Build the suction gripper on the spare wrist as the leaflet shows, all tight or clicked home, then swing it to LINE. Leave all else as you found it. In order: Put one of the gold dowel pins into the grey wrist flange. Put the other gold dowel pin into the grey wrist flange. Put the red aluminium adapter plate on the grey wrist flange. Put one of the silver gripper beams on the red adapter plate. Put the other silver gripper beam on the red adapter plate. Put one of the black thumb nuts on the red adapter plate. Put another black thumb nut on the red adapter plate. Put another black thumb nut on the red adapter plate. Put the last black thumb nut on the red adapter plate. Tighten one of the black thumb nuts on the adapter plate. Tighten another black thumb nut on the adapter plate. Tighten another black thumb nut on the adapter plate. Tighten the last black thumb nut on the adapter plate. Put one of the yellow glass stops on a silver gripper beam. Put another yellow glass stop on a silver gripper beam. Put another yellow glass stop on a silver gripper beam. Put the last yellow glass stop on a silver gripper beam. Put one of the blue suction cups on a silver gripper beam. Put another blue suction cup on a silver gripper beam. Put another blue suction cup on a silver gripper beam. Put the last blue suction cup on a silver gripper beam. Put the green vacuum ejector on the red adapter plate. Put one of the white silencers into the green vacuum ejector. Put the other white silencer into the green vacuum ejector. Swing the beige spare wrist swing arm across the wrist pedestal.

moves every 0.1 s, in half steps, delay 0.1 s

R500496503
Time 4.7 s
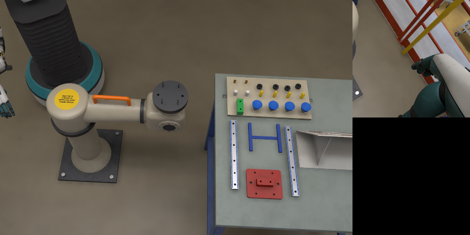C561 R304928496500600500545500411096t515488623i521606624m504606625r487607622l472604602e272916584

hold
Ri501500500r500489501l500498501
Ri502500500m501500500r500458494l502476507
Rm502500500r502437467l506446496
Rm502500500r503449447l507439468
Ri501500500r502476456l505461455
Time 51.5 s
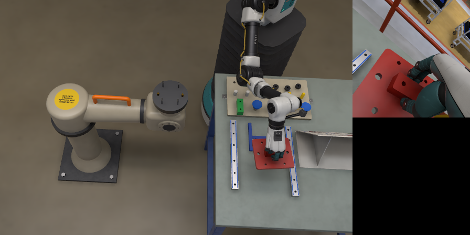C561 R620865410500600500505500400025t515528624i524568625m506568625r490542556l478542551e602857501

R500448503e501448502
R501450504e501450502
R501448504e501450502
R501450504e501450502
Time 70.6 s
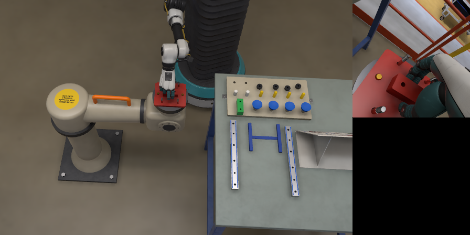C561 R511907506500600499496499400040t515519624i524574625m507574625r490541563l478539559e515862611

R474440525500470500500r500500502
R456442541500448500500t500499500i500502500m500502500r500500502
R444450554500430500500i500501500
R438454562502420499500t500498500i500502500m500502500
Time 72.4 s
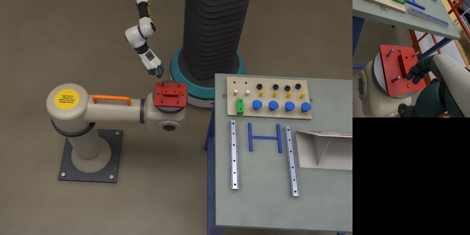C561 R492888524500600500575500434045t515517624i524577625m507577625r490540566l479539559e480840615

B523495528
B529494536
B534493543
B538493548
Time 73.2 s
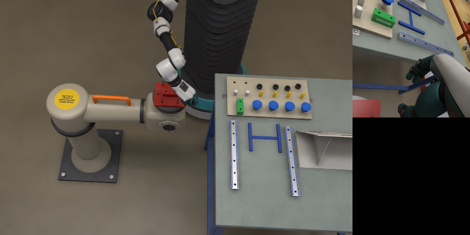C561 R539889476500600500589500455045t515517624i524577625m507577625r490540566l479539559e507840559

B550491563
B550492562
B549491561
B546492557
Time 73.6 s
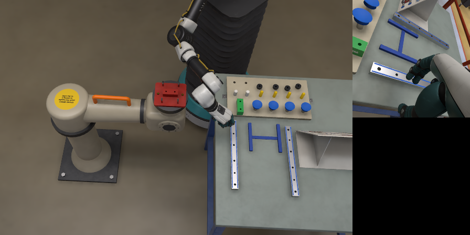C561 R581889450500600500596500473045t515517624i524577625m507577625r490540566l479539559e533840526

B543492553
B539493548
B535493543
B530494537
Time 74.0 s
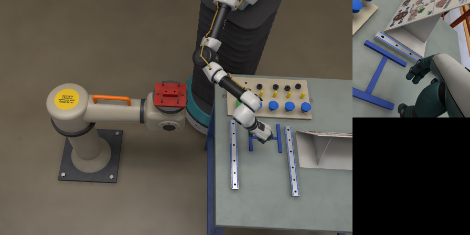C561 R619889434500600500599500488045t515517624i524577625m507577625r490540566l479539559e558840503

B523495529
B517496521
B511498514
hold
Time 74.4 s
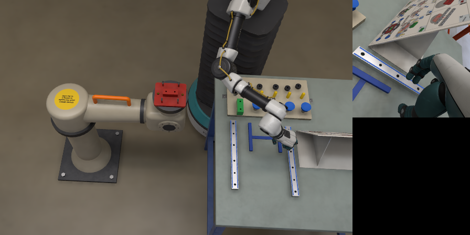C561 R639889429500600500600500496045t515517624i524577625m507577625r490540566l479539559e571839494

hold
hold
hold
hold
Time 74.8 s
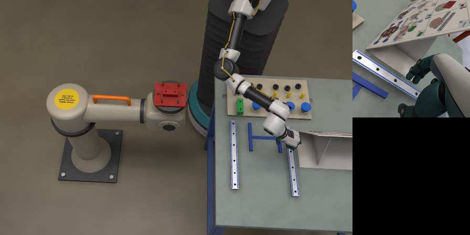C561 R640888429500600500600500496045t515517624i524577625m507577625r490540566l479539559e572840494

hold
R501496502
hold
hold
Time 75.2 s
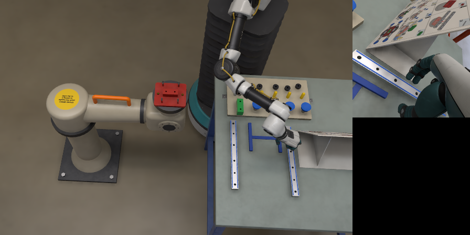C561 R640889429500600500600500496045t515517624i524577625m507577625r490540566l479539559e572840494

R500500503
R500514503e504518499
R501532504e502536499
R501550504e502550499
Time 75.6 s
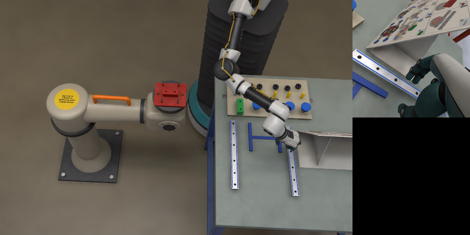C561 R640891429500600500600500496045t515517624i524577625m507577625r490540566l479539559e572843494

R500554503e504552499
R498546501e503546497
R500540503e500542497
R501530504e498538494
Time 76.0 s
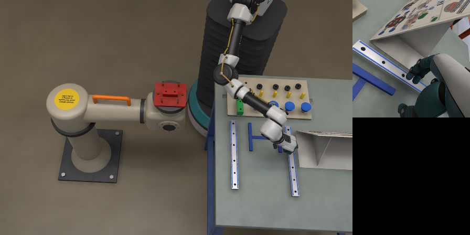C561 R640902429500600500600500496045t515517624i524577625m507577625r490540566l479539559e572853494

R501514504e495526494
hold
hold
hold
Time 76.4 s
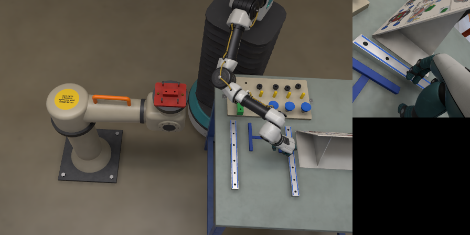C561 R641905429500600500600500496045t515517624i524577625m507577625r490540566l479539559e570856493

hold
hold
R528500478
R557502456
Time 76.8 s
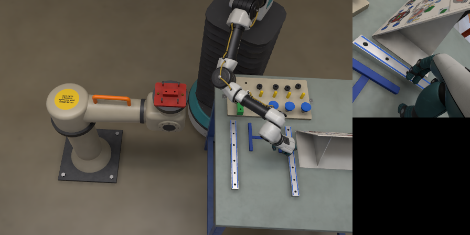C561 R640905429500600500600500496045t515517624i524577625m507577625r490540566l479539559e574857493

R574502454
R557500468
R535498483
R513496494
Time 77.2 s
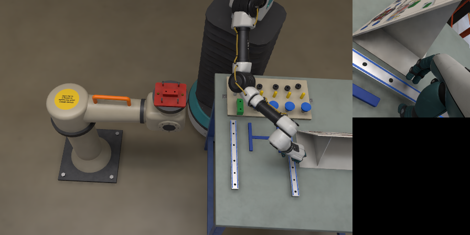C561 R652906420500600501600500496045t515517624i524577625m507577625r490540566l479539559e596858491

hold
R498496504
hold
hold
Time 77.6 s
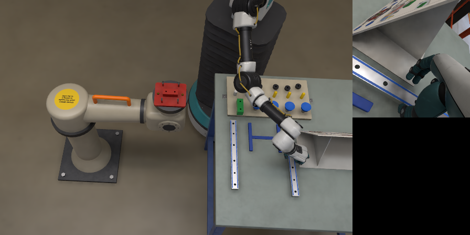C561 R653906419500600500600500496045t515517624i524577625m507577625r490540566l479539559e598858491

hold
hold
R500496506
hold
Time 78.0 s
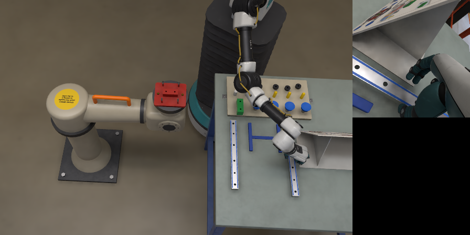C561 R654906420500600500600500496045t515517624i524577625m507577625r490540566l479539559e598858491

hold
hold
R498510504
R498524504
R498534504
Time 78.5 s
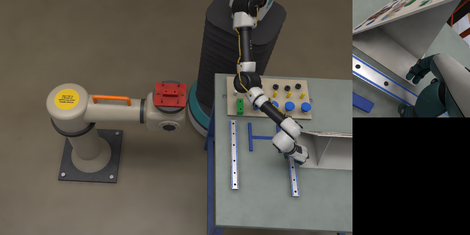C561 R653909420500600500600500496045t515517624i524577625m507577625r490540566l479539559e598859491

R500532503t500501500
R500522503t501506500i500497500m500497500
R498512504t500502500
R498502504t500507499i500496499m500496499r500500499l500500499
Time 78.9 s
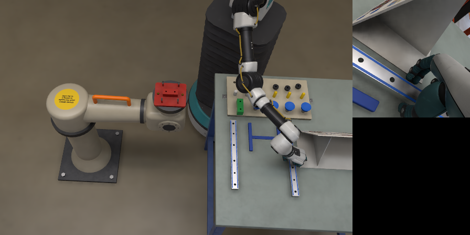C561 R653914419500600500600500496040t515520624i524575625m507575625r490540566l479539559e600859492

Rt500499500i500499500m500499500r500500501l501500500
Ri500501500
Rt500502501i500497501m500496501r500500501l500500501
Ri500496500m500495500
Rt500505500i500495500m500495500
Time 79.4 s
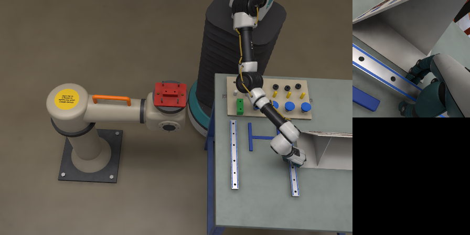C561 R653915420500600500600500496036t515522625i524572626m507572626r490540566l479539560e600859492

Rt500505500i500494500m500494500
Rt500505500m500499500
Rt500505500i500501500
Rt501514496i499494498m499493497r500500498l500500499
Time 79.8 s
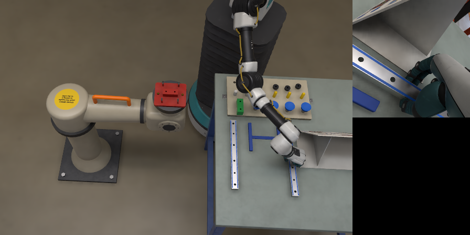C561 R654915420500600500600500496028t515526625i524568626m507569626r490540566l478539560e600859492

Rt502527490i498486495m499485494r500500497l501500497
Rt504537483i497479493m499479491
Rr500500497l501501497
Rr500500497l501501497
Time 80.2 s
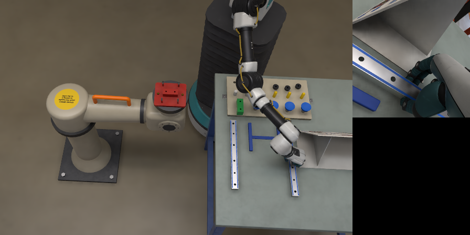C561 R653915420500600500600500496024t515528624i523567625m506567625r491540564l479539557e600859492

hold
Rr500500497l500500498
hold
Rr499500497l500500498
hold
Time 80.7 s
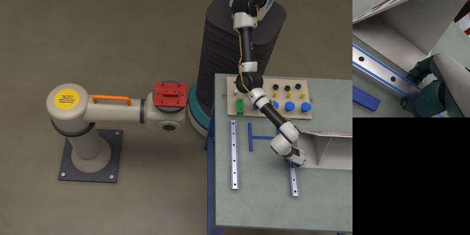C561 R653915420500600500600500497024t515529624i523567625m506567625r490540559l479540553e600859492

hold
Rr500501498l500501499
R498492504
hold
Rr500502499l500501499
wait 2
R497476503
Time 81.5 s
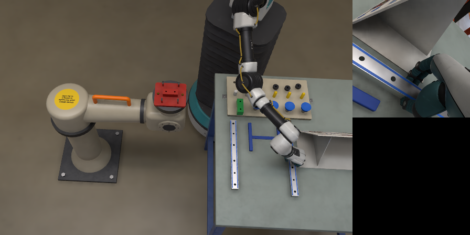C561 R653915420500600500600500496024t515529624i523567625m506567625r490543556l478542551e600859492

R493458501499502498500
R477442489499512498500
R459434477500522500500
R446426465500530500500
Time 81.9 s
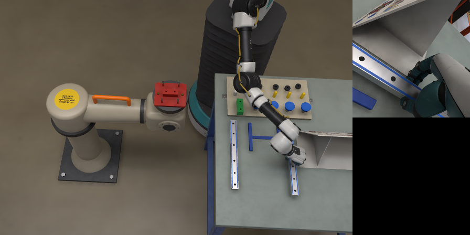C561 R651907418500600500600500491024t515529624i523567625m506567625r490543556l478542551e593858490

R444430464500532500500
R454446471500526500500
R470464484500516500500
R488480495
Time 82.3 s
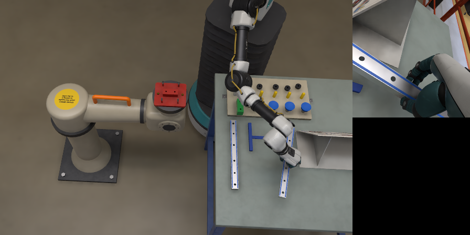C561 R641896411500600500596500473024t515529624i523567625m506567625r490543556l478542551e585853488

R496488501500502500500
hold
hold
hold
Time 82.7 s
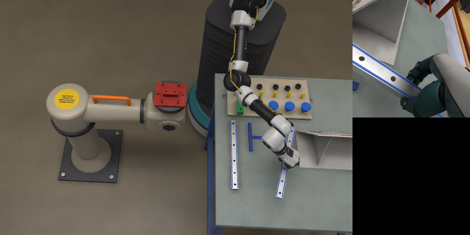C561 R640895410500600500596500471024t515529624i523567625m506567625r490543556l478542551e585853488

hold
R498494504
hold
R498496504
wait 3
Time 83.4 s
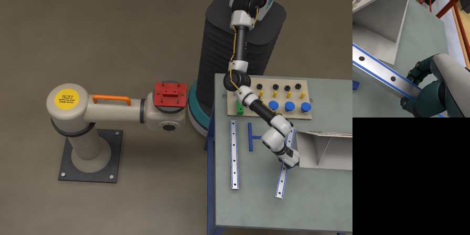C561 R640895410500600500596500471024t515529624i523567625m506567625r490543556l478542551e585853488

R500492506t503536484
R500482506e502488499
R498464504e503472500
R497446503e504456499
R498438504e506450498
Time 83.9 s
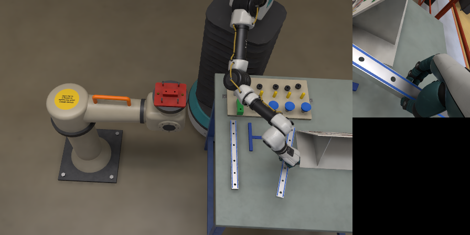C561 R640890410500600500596500471024t515529624i523567625m506567625r490543556l478542551e585849488

R500448506e507452499
R500454506e508454501
R501456504e508454501
R500458503e508456501
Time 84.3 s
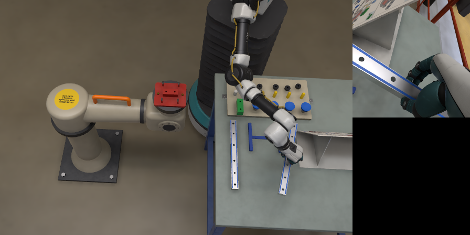C561 R640881410500600500596500471024t515529624i523567625m506567625r490543556l478542551e586840488

R498474504e507466502
hold
hold
hold
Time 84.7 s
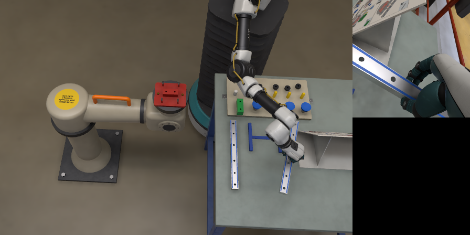C561 R640879410500600500596500471024t515529624i523567625m506567625r490543556l478542551e586836489

hold
hold
B499500499
B492501493
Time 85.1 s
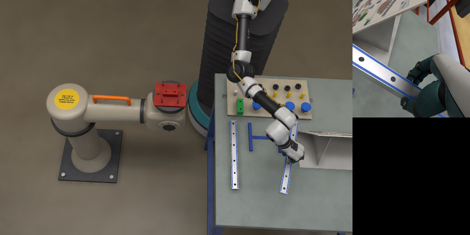C561 R639879410500600500596500471024t515529624i523567625m506567625r490543556l478542551e586836489

B482501482
B470502471
B459504460
B450505452
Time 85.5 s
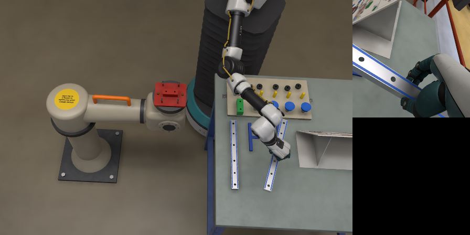C561 R615879415500600501593501464024t515529624i523567625m506567625r490543556l478542551e565836499

B444506445
B438507439
B435508436
B435508436
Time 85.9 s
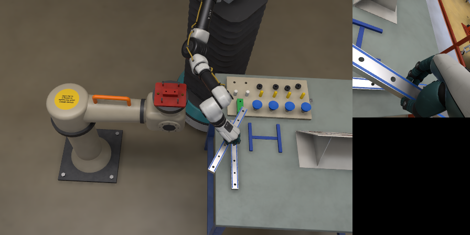C561 R562878436500600500585500448024t515529624i523567625m506567625r490543556l478542551e530836526

B435507436
B439507440
R503494503 B445506446
B452505453
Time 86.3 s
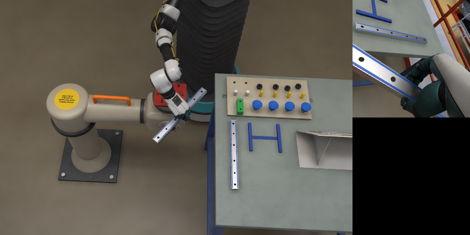C561 R512878466501600500574499433024t515529624i523567625m506567625r490543556l478542551e498836560

B461504462
B472503472
B483501483
hold
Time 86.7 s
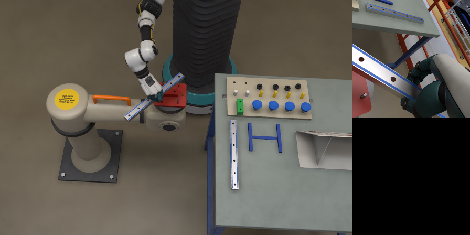C561 R491878484500600500568499427024t515529624i523567625m506567625r490543556l478542551e485836578

hold
hold
hold
hold
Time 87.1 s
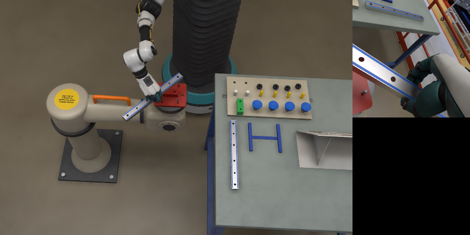C561 R491879483500600500568500427024t515529624i523567625m506567625r490543556l478542551e484836578

hold
hold
hold
hold
